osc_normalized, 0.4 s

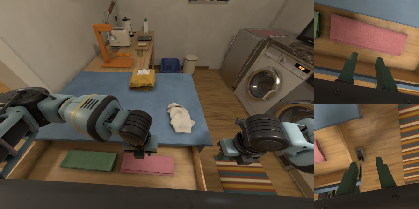R 324 -261 877, 0 -1 -100, -1 -100 1, 34. L 327 66 874, 1 1 -100, 0 -100 -1, 34. Base. Head 3 48. Camera 182 2 1333, 67 4 -74, 5 -100 0

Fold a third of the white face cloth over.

[0.085, 0.046, 0.063, 0.021, 0.001, -0.028, 0.38, 0.151, -0.021, 0.072, -0.013, -0.015, -0.146, 0.38, 0.000, 0.008, 0.000, 0.000, 0.000]
